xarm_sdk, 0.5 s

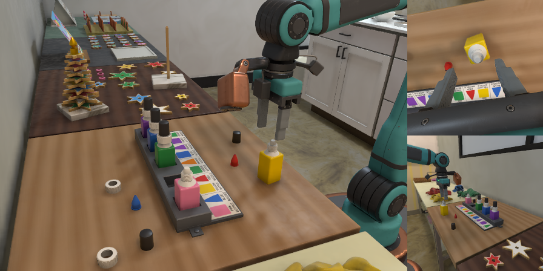R 482 153 132, 0 0 -100, -31 95 0, 59. Base. Camera 717 821 454, -11 -89 -44, -99 12 2
arm.set_servo_cartesian([481.8, 152.6, 132.3, -179.7, 0.2, -162.0])
arm.set_gripper_position(456)
base.move(0.0, 0.0, 0.0)

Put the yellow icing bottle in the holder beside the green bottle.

arm.set_servo_cartesian([474.4, 156.1, 125.3, -180.0, -0.2, -155.4])
base.move(-0.1, 0.0, 0.0)
